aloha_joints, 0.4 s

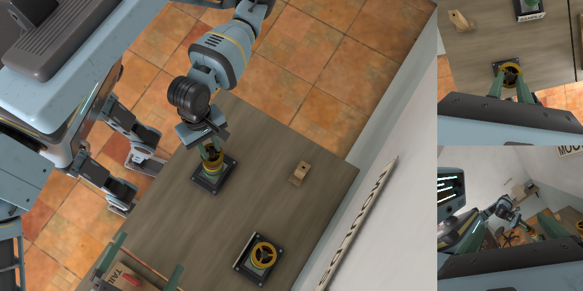R joints 43 56 9 110 -41 78 -19, 392 -283 441, 8 99 -7, 90 -10 -44, 110. L joints 99 23 -87 126 -116 87 67, 375 12 189, 29 -19 -94, -57 -82 -1, 27. Torso joints 472. Camera 539 -296 1268, -13 29 -95, 92 39 -1
[1.723, 0.407, -1.514, 2.204, -2.019, 1.526, 1.173, 0.24, 0.743, 0.973, 0.151, 1.926, -0.708, 1.353, -0.336, 1.00, 0.472]

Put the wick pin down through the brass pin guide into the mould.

[1.779, 0.438, -1.442, 2.212, -1.919, 1.559, 1.140, 0.44, 0.745, 0.973, 0.149, 1.928, -0.709, 1.352, -0.335, 1.00, 0.472]
